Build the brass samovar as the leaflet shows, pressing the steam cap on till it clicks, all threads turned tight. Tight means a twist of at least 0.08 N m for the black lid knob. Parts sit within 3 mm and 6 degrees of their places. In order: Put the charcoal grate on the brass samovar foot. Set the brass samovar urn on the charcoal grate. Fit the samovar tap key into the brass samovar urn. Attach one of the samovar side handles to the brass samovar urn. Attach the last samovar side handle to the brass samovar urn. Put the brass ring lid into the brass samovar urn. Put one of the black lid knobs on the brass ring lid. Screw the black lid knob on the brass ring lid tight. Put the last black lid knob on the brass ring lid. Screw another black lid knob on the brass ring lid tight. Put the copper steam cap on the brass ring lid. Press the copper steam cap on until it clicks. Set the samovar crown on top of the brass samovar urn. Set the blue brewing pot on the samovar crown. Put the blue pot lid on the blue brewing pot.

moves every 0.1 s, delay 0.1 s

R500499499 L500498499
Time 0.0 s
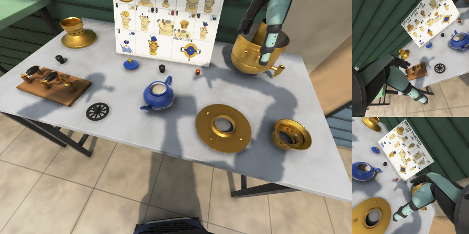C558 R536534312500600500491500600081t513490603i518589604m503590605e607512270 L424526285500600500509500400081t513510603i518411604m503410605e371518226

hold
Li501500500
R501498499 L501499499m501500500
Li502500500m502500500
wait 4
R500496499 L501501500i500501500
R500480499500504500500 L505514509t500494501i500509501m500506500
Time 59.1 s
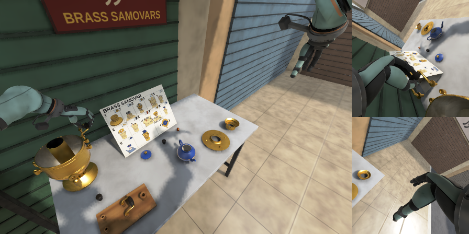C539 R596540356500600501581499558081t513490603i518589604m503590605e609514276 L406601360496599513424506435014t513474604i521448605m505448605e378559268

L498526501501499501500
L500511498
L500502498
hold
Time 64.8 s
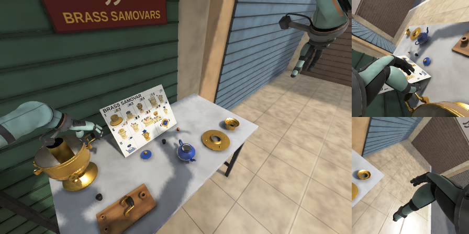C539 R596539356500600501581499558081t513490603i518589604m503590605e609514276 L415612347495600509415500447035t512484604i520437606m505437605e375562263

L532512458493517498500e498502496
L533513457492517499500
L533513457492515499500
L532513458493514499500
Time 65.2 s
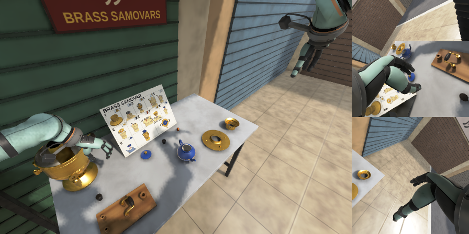C539 R596539356500600501581499558081t513490603i518589604m503590605e609514276 L429617328498600499405497470035t512484604i520437606m505437605e374563260

L530511461494512500500
L526510465495509500500
L516506478497505500500
L506501492499502499500
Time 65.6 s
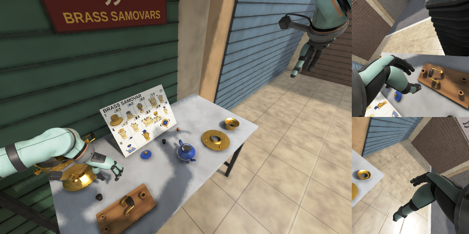C539 R596539356500600501581499558081t513490603i518589604m503590605e609514276 L442623312497600491401495487035t512484604i520437606m505437605e374566260

hold
hold
hold
hold
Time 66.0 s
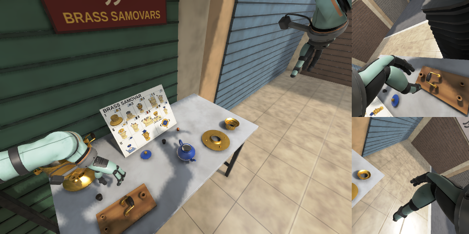C539 R596539356500600501581499558081t513490603i518589604m503590605e609514276 L443623310497599490401496488035t512484604i520437606m505437605e374566260

L500499499
hold
L499499500
hold
L500499499
hold
B501498503
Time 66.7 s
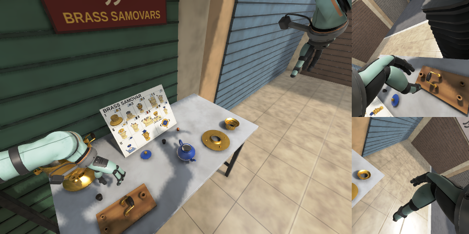C539 R596539356500600501581499558081t513490603i518589604m503590605e609514276 L443623310497599490401496488035t512484604i520437606m505437605e374566260

B504492512
B509483525
B513475537
B518468548
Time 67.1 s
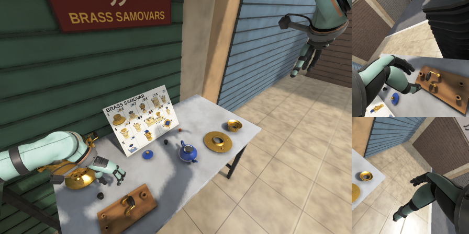C539 R596539356501600501581499558081t513490603i518589604m503590605e611514277 L444624311498600491401497488035t512484604i520437606m505437605e376567262

B522462557
B524456565
B526453571
B528452574
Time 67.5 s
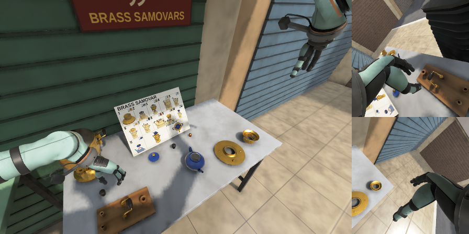C539 R596540356500600501581499558081t513490603i518589604m503590605e609514277 L443624310497599490401496488035t512484604i520437606m505437605e374567261

B529452574
B528453572
B526455568
B523459561
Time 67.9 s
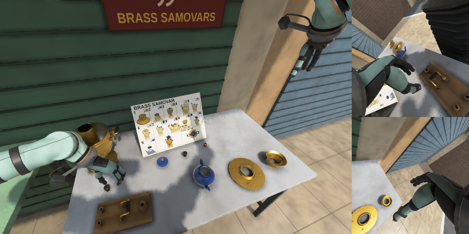C539 R596540356500600501581500558081t513490603i518589604m503590605e609514276 L443623310497599490401496488035t512484604i520437606m505437605e373567261

B519465552
B515472542
B511479531
B507488519
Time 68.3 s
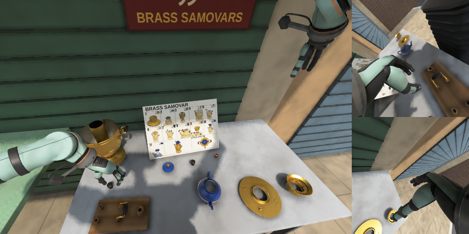C539 R596540356500600501581500558081t513490603i518589604m503590605e608513275 L443623310497599490401496488035t512484604i520437606m505437605e372566259

hold
hold
hold
hold
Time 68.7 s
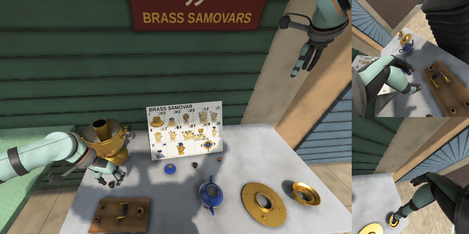C539 R596539356500600501581499558081t513490603i518589604m503590605e609513275 L443623310497599490401496488035t512484604i520437606m505437605e373566259

hold
hold
hold
hold
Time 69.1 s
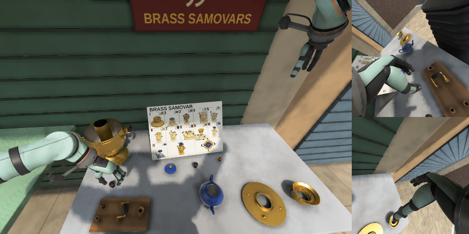C539 R596540356500600501581499558081t513490603i518589604m503590605e609514276 L443624310497599490401496488035t512484604i520437606m505437605e374566260

hold
R499499498 L499500498
R500507500e499507503 L500506499e501513501
R500516501e499515504 L501515500e500525502
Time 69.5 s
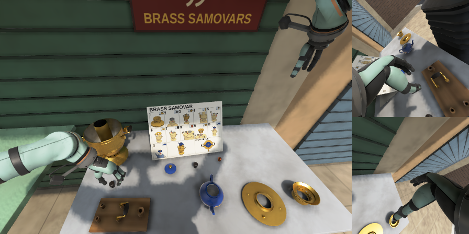C539 R596540356500600501581499558081t513490603i518589604m503590605e609514276 L443624310497599490401496488035t512484604i520437606m505437605e374567260

R500523501499500500500e500522505 L500522500499500500500e499531503
R500523501e502524504 L500523500e498530502
R500519499e503523503 L500521499e498527502
R500512496e502520502 L500514498501500500500e497522502
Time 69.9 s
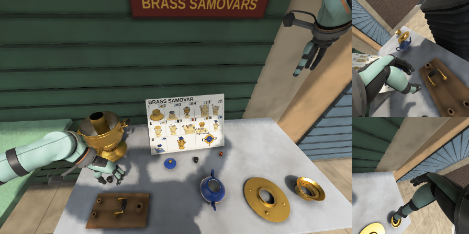C541 R597541353500600500581500558081t513490603i518589604m503590605e610513273 L444624306497599489401496489035t512484604i520437606m505437605e374569256

R500503494501500500500e501513501 Le497513501
L500498498
hold
hold
